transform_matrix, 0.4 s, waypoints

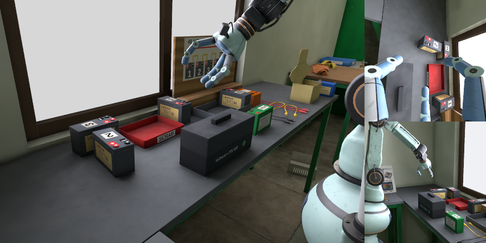R 373 124 295, 37 57 -74, 93 -29 24, 94, tips 0 -60 147, 45 26 147, -45 26 147. Base. Camera -140 639 438, 69 -62 -37, -65 -76 4
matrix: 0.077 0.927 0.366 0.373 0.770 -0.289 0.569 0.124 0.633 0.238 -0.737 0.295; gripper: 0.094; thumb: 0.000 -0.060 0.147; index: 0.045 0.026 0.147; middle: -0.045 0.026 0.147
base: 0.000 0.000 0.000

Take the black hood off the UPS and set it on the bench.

matrix: -0.052 0.926 0.373 0.375 0.975 -0.034 0.220 0.104 0.216 0.375 -0.901 0.288; gripper: 0.074; thumb: 0.000 -0.046 0.147; index: 0.037 0.021 0.147; middle: -0.038 0.021 0.147
